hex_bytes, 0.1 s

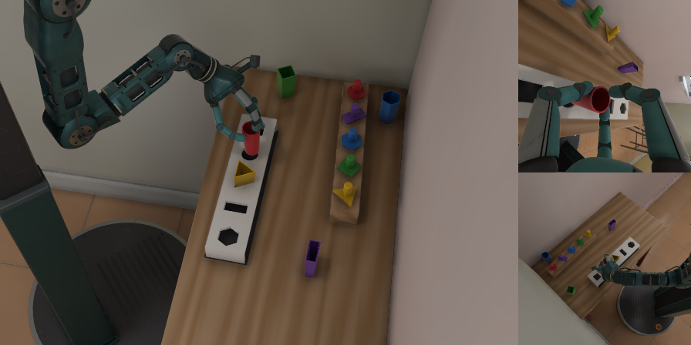R -12 1306 1004, 57 59 -57, -41 -40 -82, 34, tips 0 -29 152, 14 8 148, -26 15 152. Base. Camera 2247, 0 83 56, 100 0 0

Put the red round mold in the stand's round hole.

7F67FB7FA800800800DEA800800800800800800800800800800800800
